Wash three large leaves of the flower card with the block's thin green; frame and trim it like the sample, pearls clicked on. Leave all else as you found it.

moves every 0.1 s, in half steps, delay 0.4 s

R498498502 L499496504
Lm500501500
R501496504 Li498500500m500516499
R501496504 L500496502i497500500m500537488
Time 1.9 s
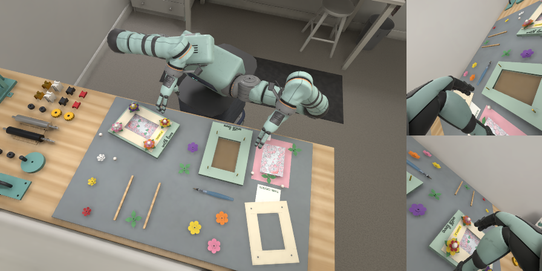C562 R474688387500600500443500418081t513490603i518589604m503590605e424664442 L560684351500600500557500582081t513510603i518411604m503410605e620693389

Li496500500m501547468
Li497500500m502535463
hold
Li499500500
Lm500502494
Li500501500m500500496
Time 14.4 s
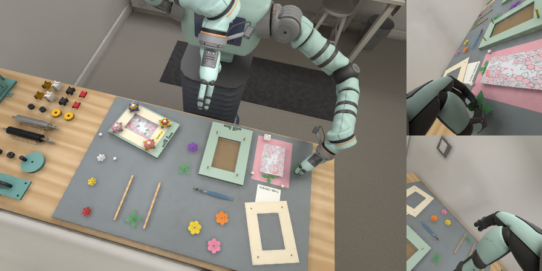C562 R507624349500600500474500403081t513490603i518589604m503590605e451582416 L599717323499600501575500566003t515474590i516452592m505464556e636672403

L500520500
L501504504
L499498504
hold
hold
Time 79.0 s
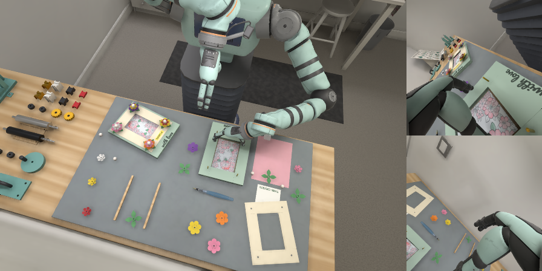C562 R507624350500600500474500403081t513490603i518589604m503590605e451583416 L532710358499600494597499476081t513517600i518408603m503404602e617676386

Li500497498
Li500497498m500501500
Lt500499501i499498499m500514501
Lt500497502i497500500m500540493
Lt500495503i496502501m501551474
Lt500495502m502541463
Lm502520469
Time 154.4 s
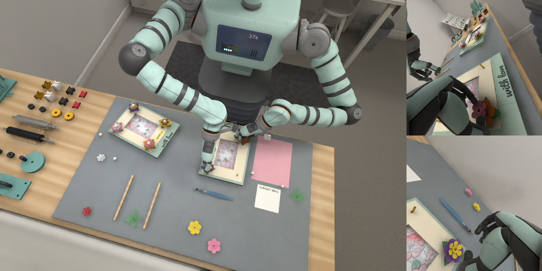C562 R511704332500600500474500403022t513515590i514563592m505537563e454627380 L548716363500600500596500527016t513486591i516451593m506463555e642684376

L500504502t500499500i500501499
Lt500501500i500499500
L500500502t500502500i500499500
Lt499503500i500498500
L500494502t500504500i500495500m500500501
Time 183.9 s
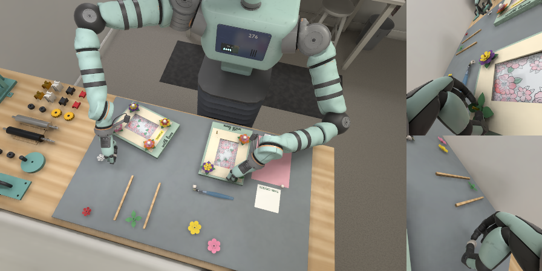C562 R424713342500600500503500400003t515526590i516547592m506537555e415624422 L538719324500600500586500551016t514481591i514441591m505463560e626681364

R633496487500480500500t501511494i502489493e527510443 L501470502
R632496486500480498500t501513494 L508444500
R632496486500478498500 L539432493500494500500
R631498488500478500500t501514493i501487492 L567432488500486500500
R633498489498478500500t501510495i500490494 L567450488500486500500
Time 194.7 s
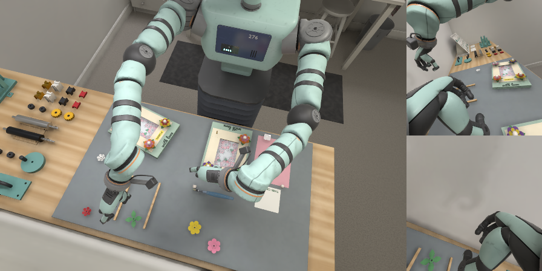C562 R445677285500600500440500420021t514516591i514563591m505536562e458626379 L507677316498588547600500504019t514482591i514438591m505463563e579651347

R501540504e487536493 L501540502500500500500e503554488
R503534505e487534493 L503536505e503552486
R503534505500500500500e487536493 L503534505e503550486
R503532505e488536491 L501532504e504546484
R501532504e488534491 L501532502e504546484
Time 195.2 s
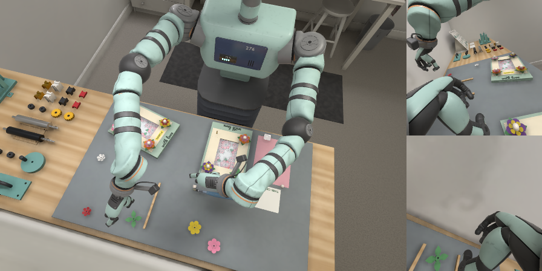C562 R445691285500600501440501420021t514516591i514563591m505536562e453634378 L507691315498588548600500504019t514482591i514438591m505463563e581668345

R501532504e488534491 L501534502e504548484
R501532504e486536490 L501534502e504548483
R501532504e486538490 L501534502e507548481
R503532505e485538492 L501532504e507548481
R501524504e485534492 L503524505e509542480
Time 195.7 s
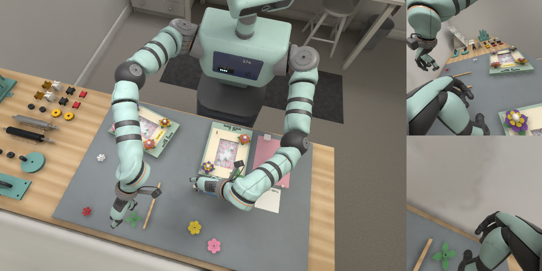C562 R445702285500600501440501420021t514516591i514563591m505536562e448642377 L507701316498588548600500504019t514482591i514438591m505463563e584682341

R501512504e485528494 L503514505e510534478
R503498505498500500500 L503502505e506514485
R503492505 L501494504498500500500
hold
R502500507
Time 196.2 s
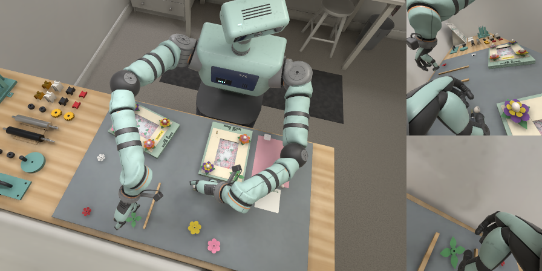C562 R445710285500600501440501420021t514516591i514563591m505536562e442650376 L507710316498588548600500504019t514482591i514438591m505463563e588694335

hold
L500502500502500500500
L486520499506506501500
L468540496510512500500
L462546497510514500500
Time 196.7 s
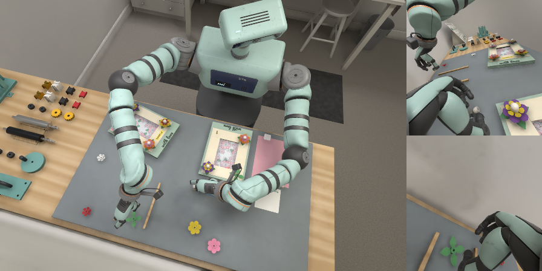C562 R445709286500600500440500420021t514516591i514563591m505536562e442649376 L507709316498588547600500504019t514482591i514438591m505463563e588694334

L465542500508514500500
L479526501504508499500
hold
R503496503
hold
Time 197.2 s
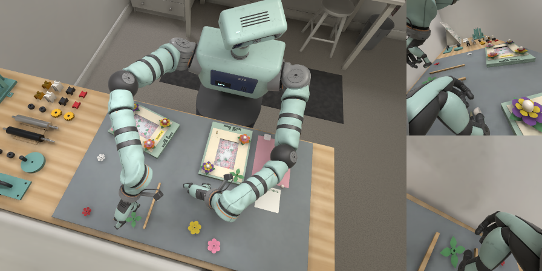C562 R445710285500600500440500420021t514516591i514563591m505536562e442649376 L499719315503584555600500494019t514482591i514438591m505463563e574694337

L503498503t500499500i500502500
L503506503500502500500t501495500i500505500
L503516505
L503518505500502502500i501505500
L503514503i500505500
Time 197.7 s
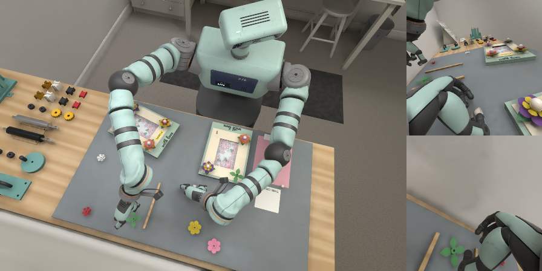C562 R445709285500600500440500420021t514516591i514563591m505536562e442649376 L498720315504583555600500493019t514482591i514439591m505463563e573694337

L503508503t500499500i500505500
Lt500498500i500505500
Lt500497500i501505500
Lt500497500i501505500
Lt500497500i501505500
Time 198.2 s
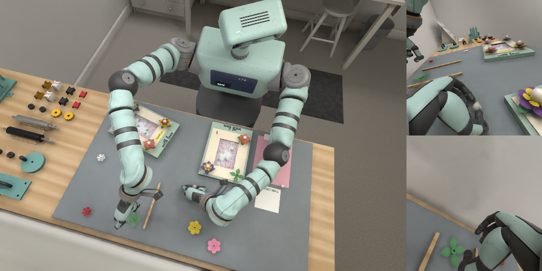C562 R445710285500600500440500420021t514516591i514563591m505536562e442649376 L499724315504583555600501492010t515477591i515446592m505463563e572696338

Lt500497500i500505500
Lt500499499i500502499
Lt501495496i501505496m500500498
Lt501491495i502508494m500500497
hold
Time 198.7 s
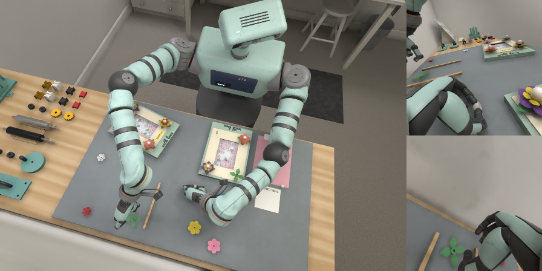C562 R445710285500600500440500420021t514516591i514563591m505536562e442649376 L498724315504583555600501492004t515474591i516452592m505463563e572696338

Lt500490496i501509496m500500497
Lt500491496
R501496504 Lm500500497
R498488516500496502500 L503488503t500493497i501506496
R492478531500492502500 L503474503498500500500t500495498i501505497m500500497
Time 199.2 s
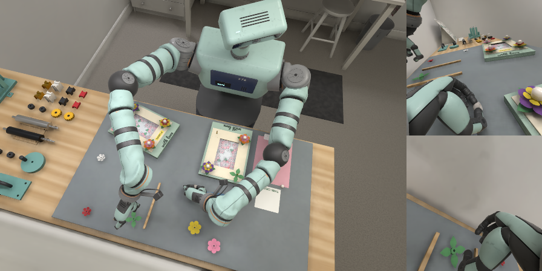C562 R445710285500600500440500420021t514516591i514563591m505536562e442649376 L498724315504583555600501492003t515474590i515453591m505463559e572696338

R482474555500488500500 L500450502496500499500
R473474576500482500500 L492434498492498498500m500500498
R469476583500480498500 L475446484474494498500m500500498
R472478580502480499500 L457470467453490497500
R479484563502484500500 L449488463444490495500t500494498i501506497m500499499
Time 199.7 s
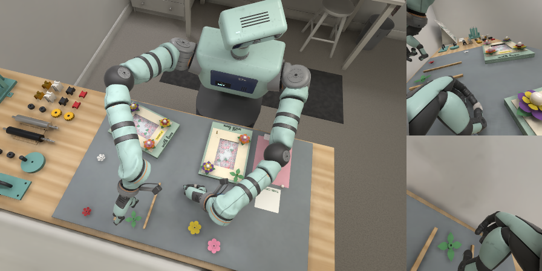C562 R443706292499600500444499417021t514516591i514563591m505536562e436645383 L498719315504584554600500492003t515474591i515453592m505463555e572693337

R485488544502490500500 L452494468442490494500t500493497i501507496m500499499
R494492525502494500500 L460496480439488495500t501492496i502508495
L467498490439488495500t501491496i502509495
R503496503 L475498502439488495500t501490495i502510494
L482498514441490496500t500489495
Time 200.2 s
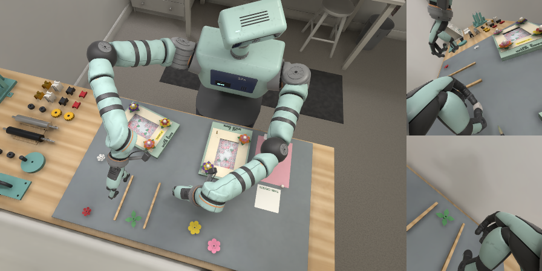C562 R436702310500600499458499409021t514516591i514563591m505536562e422642401 L487712306506598517600494501004t515474591i515453592m505463553e566683338

L489500526441490496500
L496500534441490496500
L503502546442488494500
L510506554442488494500
L511524548452490494500
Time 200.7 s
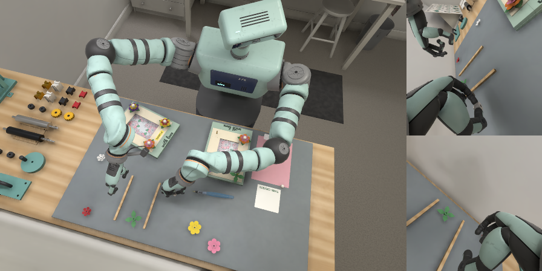C562 R435702311500600500459500409021t514516591i514563591m505536562e422642403 L480712305512592462599494515004t515474591i516453592m505462553e569684336

L511544538466494496500
L507546522480496497500
L504538509
L503522503
hold
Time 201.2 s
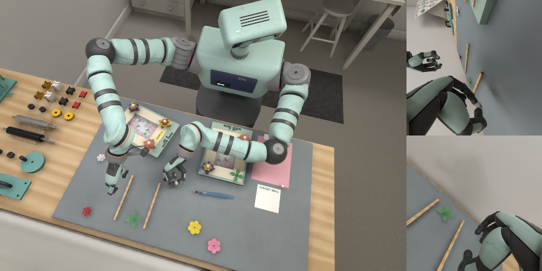C562 R435702311500600500459500409021t514516591i514563591m505536562e422642402 L482717316520563425597500526004t515474591i516453592m505462553e567690338

hold
hold
hold
hold
R502496499 L502496499
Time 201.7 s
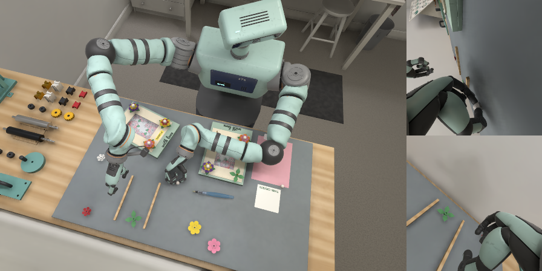C562 R435702311500600500459500409021t514516591i514563591m505536562e422642402 L482723317522561424596500527004t515474591i516453592m505462553e567694339

hold
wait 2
Lt500494497i500507496
Lt500499500i500501500
Lt500501500i500499500
Lt500502500i501498500
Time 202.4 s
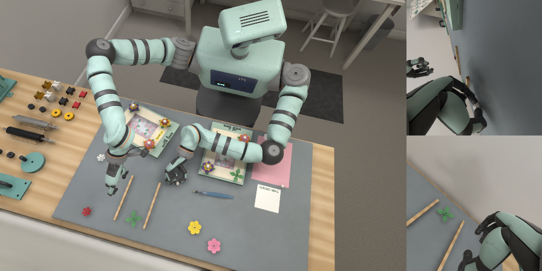C562 R435702310500600500459500409021t514516591i514563591m505536562e422642402 L482723317522561424596500527004t515474591i516453592m505462553e567694339

Lt500503500i500497500
Lt500503500i500497500
Lt499507500i499491500m500501504
Lt499508499i499489499m500500505
Lt499505499i498491499m500500505
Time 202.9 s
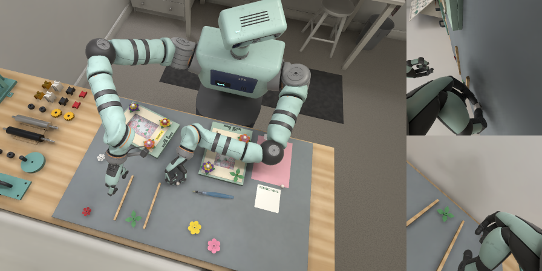C562 R435702311500600500459500409021t514516591i514563591m505536562e422642402 L482723317522561424596500527006t515475591i516451592m505462553e567694339

Lt500501500m500500505
Lm500501504
Lm500501503
Lm500500502
hold
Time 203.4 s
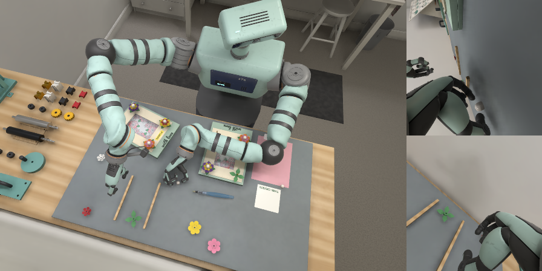C562 R435702311500600500459500409021t514516591i514563591m505536562e422642402 L482723317522561424596500527019t514483590i514440591m505463558e567694339

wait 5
L503488503
L503482503e501486496
L502480500
L502482500
L502482500
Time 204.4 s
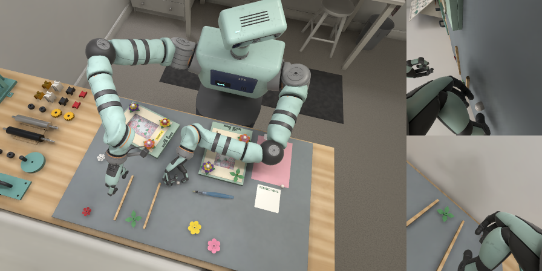C562 R435702311500600500459500409021t514516591i514563591m505536562e422642402 L482723317522561424596499527019t514482591i514439591m505463562e567693339

L503482503
L503488503
hold
hold
L501484502t499505500i499496500
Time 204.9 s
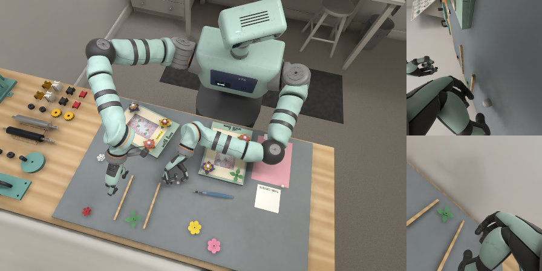C562 R435702311500600500459500409021t514516591i514563591m505536562e422642402 L482718317522561424596500527019t514482591i514439591m505463562e567691338

L502468500500500502500t499509501i499490502
L508452494501498502500t499511504i499489504
L515444481507494506500
L535460449521482515500
L553482416533470525500
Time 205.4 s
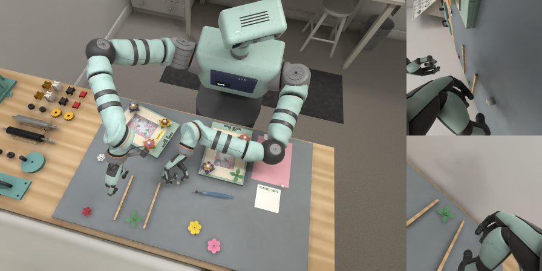C562 R435702311500600500459500409021t514516591i514563591m505536562e422642402 L482716317522561424596500527022t514485591i513437592m505463562e567689338

L563492402538466530500e551494484
L565494401538464530500e546494487
R501494502 L565492403538464528500
L565494403538466528500
L565498403536466529500
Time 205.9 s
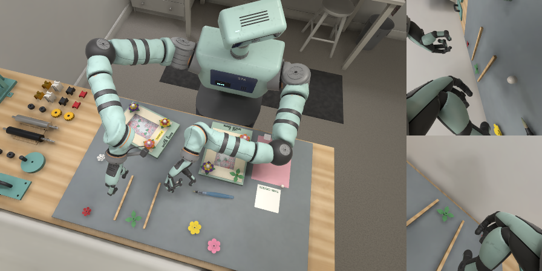C562 R435702311500600500459500409021t514516591i514563591m505536562e422642402 L491707303523577441590506543037t513494595i513427595m505463562e576686334

L565506403536466529500
L560526414533470526500
L550544430528474521500
L531548458516484512500
L512542484503494505500
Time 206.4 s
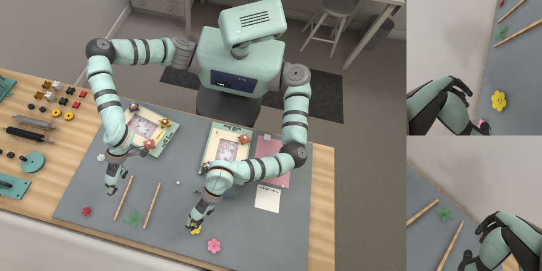C562 R435701311500600500459500409021t514516591i514563591m505536562e422642402 L508708276512597481568506573036t513494595i513427595m505463562e583684333

L504524499
hold
L501498504500500500500
hold
hold
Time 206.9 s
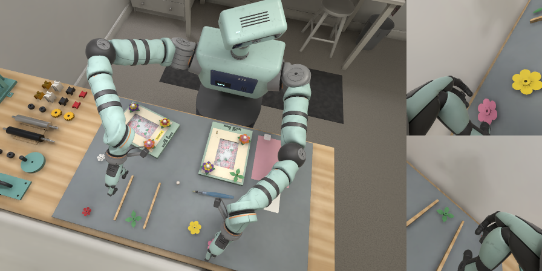C562 R435701310500600500459500409021t514516591i514563591m505536562e422642402 L516719263500600500555500584036t513494595i513427595m505463562e582687333

hold
L503496505
L502504507t500496496i500505496
L501516506t500495496
L501520506i500504497
L501516504t500495499i500503499
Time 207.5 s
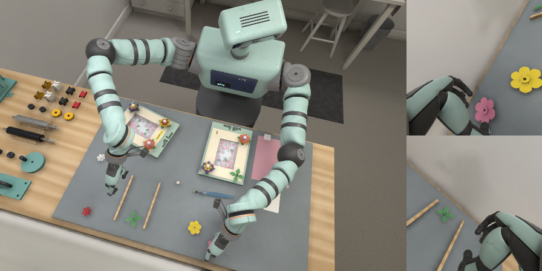C562 R435701310500600500459500409021t514516591i514563591m505536562e422642402 L516720263500600499555501584036t513494595i513427595m505463562e582687333

L503510505t501495500i501505500
L503504505t501495500i501505500
Li501505500
Lt500497500i500505500
Lt499501499i500502499
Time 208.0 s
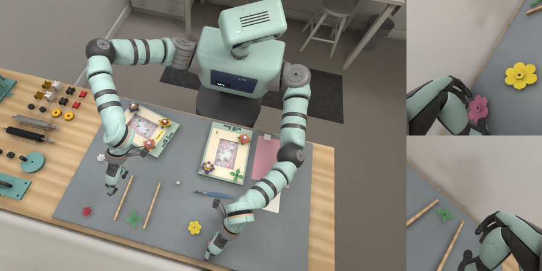C562 R435701310500600500459500409021t514516591i514563591m505536562e422642402 L515724264500600499555501584027t513488591i513433591m505463562e583690334

Lt499500499i500502499m500500498
Li500501499m500500497
Lt500498500i500501500
L503496503t501498500i500502500m500500497
Lt501498500
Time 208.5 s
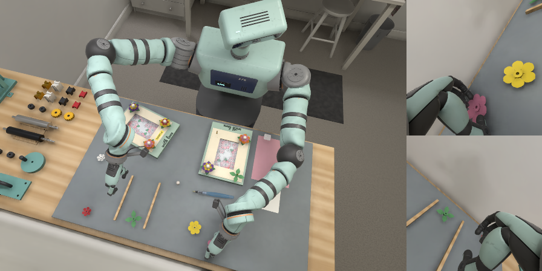C562 R435701311500600500459500409021t514516591i514563591m505536562e422642402 L516725264500600499555501584022t513485591i514438591m505463562e583690334

hold
hold
hold
R511502480500506500500 L501486502
R520510453500512500500 L503470505
